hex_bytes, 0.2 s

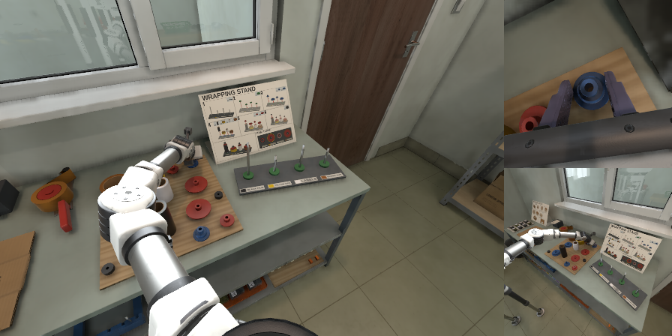R -266 617 739, -14 76 64, 97 -1 22, 42. Base. Camera 659, 0 67 74, 100 0 0

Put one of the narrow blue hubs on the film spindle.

800800800800800800A98800800800
